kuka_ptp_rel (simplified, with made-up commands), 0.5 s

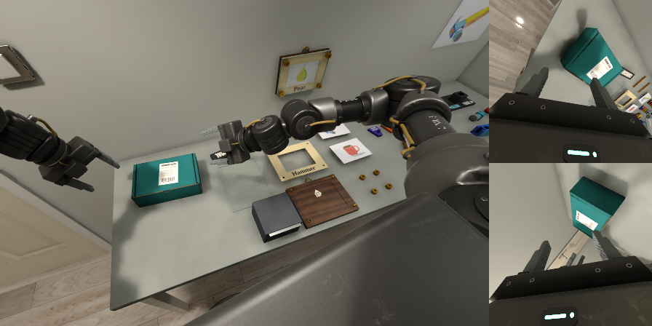R joints 72 50 -92 123 -19 -32 28, 553 -129 200, 61 59 -53, -68 4 -73, 80. L joints 92 31 -96 88 -68 6 -14, 598 177 184, 10 -28 -95, 30 -91 30, 80. Torso joints 761. Base. Head -26 52. Camera 118 -33 671, 56 -27 -78, -44 -90 0

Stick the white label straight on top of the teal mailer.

R: PTP_REL {A1 0.05, A2 0.05, A3 0.02, A4 0.12, A5 -0.07, A6 -0.06, A7 0.06}
L: PTP_REL {A1 0.81, A2 2.32, A3 0.19, A4 0.42, A5 -0.85, A6 1.08, A7 -1.70}
